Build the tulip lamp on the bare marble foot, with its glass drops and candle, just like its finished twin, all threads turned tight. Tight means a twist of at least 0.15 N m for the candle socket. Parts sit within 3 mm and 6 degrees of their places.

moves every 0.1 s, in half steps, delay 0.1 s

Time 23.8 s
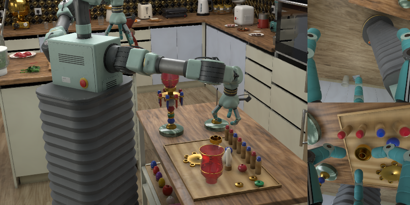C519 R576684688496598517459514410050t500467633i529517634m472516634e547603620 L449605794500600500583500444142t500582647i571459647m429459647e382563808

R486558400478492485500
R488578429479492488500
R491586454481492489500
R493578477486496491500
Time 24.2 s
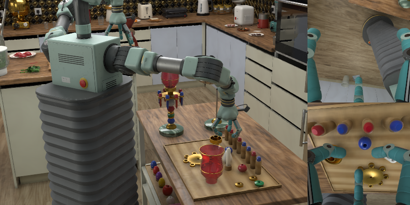C519 R574694671504600505464506407050t500467633i529517634m472516634e544599614 L449605794500600500583500444142t500582647i571459647m429459647e382563808

R495558491492498494500
R496532498
hold
R496500498
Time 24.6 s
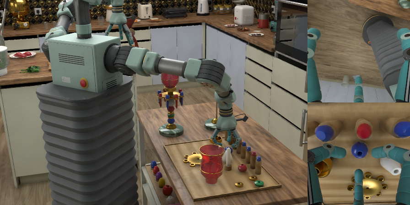C519 R574704669507600500465502406050t500467633i529517634m472516634e546603617 L449605794500600500583500444142t500582647i571459647m429459647e382563808

hold
hold
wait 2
R500496500
R500496500
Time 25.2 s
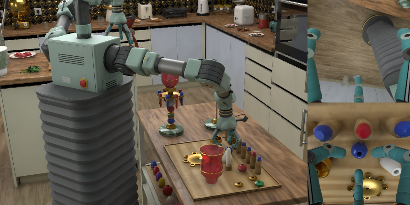C519 R574704669507600500465502406050t500467633i529517634m472516634e546604617 L449605794500600500583500444142t500582647i571459647m429459647e382563808

hold
hold
R497510501
R497524501
R498538499
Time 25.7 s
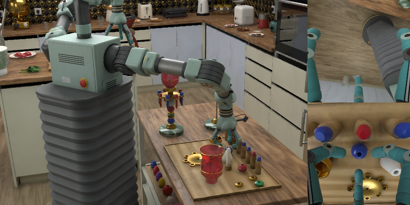C519 R575704669507600500465503406050t500467633i529517634m472516634e546604617 L449605794500600500583500444142t500582647i571459647m429459647e382563808

R498542499
R498536499
R497528501
R496514498
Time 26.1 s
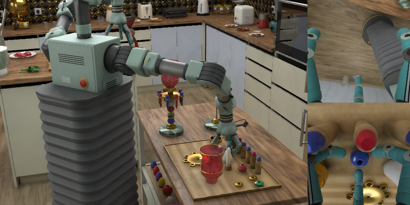C519 R575711669507600500465502406050t500467633i529517634m472516634e547607620 L449605794500600500583500444142t500582647i571459647m429459647e382563808

hold
R496498498
hold
hold
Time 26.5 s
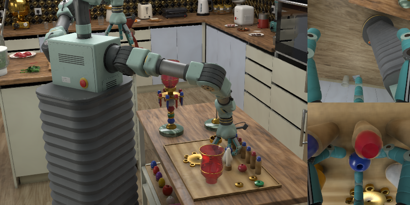C519 R575714669507600500465502406050t500467633i529517634m472516634e547608621 L449605794500600500583500444142t500582647i571459647m429459647e382563808

Rt500509499i492495499m507496499
R497498501t500512499i489494499m510494499
hold
Rt500507500
Rt500502499i498498498m501499499
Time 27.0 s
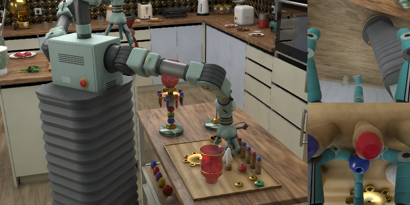C519 R575714669507600500465502406032t500477633i521513634m479512633e547608621 L449605794500600500583500444142t500582647i571459647m429459647e382563808

Rt500503498i495497496m504498497
Rt500505497i493495495m507496496
Rt500506497i492495496m508496496
Ri493495496
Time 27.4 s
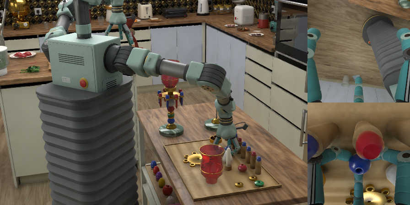C519 R575714669507600500465502406030t500478633i520512632m480511632e547608621 L449605794500600500583500444142t500582647i571459647m429459647e382563808

hold
hold
R498486499
R498476499
R498456499
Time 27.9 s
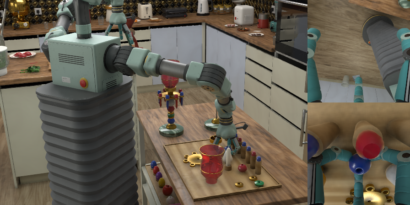C519 R575713669507600500465502406029t500478632i520512632m481511632e547608621 L449605794500600500583500444142t500582647i571459647m429459647e382563808

R495440502
R487420514500502500500
R476406531500504500500
R466400552500506500500
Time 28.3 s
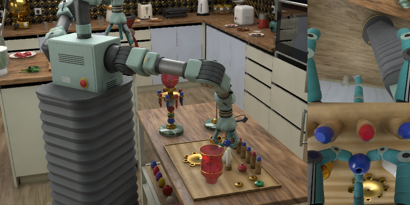C519 R574703670507600500465503406029t500478632i520512632m481511632e546604618 L449605794500600500583500444142t500582647i571459647m429459647e382563808

R458400568500506500500
R457404584500506500500
R457406593500506500500
R463410600500508500500
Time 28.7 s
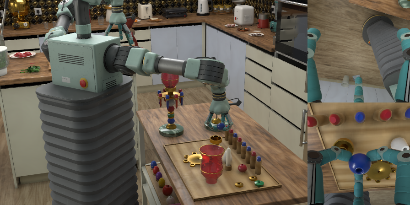C519 R568687682507600500462503408029t500478632i520512632m481511632e546602618 L449605794500600500583500444142t500582647i571459647m429459647e382563808

R467414604499508502500e537520576
R474418608499508502500
R480420610500506500500
R488422612500506500500
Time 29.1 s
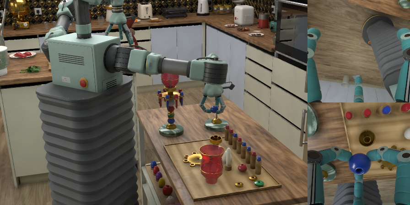C519 R563671702507600500457502410029t500478632i520512632m481511632e553606632 L449605794500600500583500444142t500582647i571459647m429459647e382563808

R495426615500506500500t500505497m507498497
R503428617500508500500
R509432618500508500500
R519436616500508500500
